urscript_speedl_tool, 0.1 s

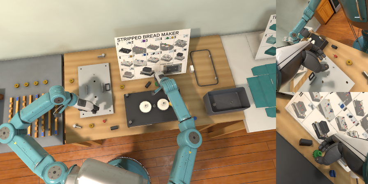R 122 1170 454, 0 100 0, -22 0 97, 30, tips 15 25 124, 24 69 125, 6 69 125. L -263 1052 247, 0 100 0, -99 0 11, 26, tips 15 -27 124, 24 -67 126, 7 -68 125. Base. Camera 1195, 0 95 32, 100 0 0

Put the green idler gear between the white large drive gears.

speedl(in_tool([0.000, 0.000, 0.000, 0.00, 0.00, 0.00]), a=5) # right
rq_move(186) # right
set_thumb([-0.001, 0.023, -0.001]) # right
set_index([0.000, -0.020, 0.000]) # right
set_middle([0.000, -0.031, 0.000]) # right
speedl(in_tool([0.000, 0.000, 0.000, 0.00, 0.00, 0.00]), a=5) # left
rq_move(187) # left
set_thumb([0.000, 0.000, 0.000]) # left
set_index([0.000, 0.000, 0.000]) # left
set_middle([0.000, 0.000, 0.000]) # left
set_base([0.000, 0.000, 0.00])
